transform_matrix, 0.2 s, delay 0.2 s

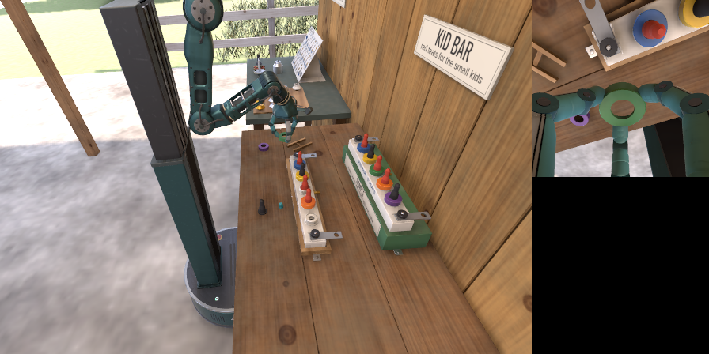R 312 44 160, 0 1 -100, -83 -55 0, 42, tips 0 -27 151, 26 15 152, -26 15 151. Base. Camera 155 -908 747, 5 77 -64, 99 -11 -5
matrix: 0.550 -0.835 0.000 0.312 -0.835 -0.550 0.008 0.044 -0.007 -0.004 -1.000 0.160; gripper: 0.042; thumb: 0.000 -0.027 0.151; index: 0.026 0.015 0.152; middle: -0.026 0.015 0.151
base: 0.000 0.000 0.000

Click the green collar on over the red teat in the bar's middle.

matrix: 0.281 -0.960 -0.001 0.335 -0.960 -0.281 -0.003 -0.050 0.002 0.002 -1.000 0.159; gripper: 0.027; thumb: 0.000 0.009 0.128; index: -0.020 -0.011 0.113; middle: 0.021 -0.010 0.113
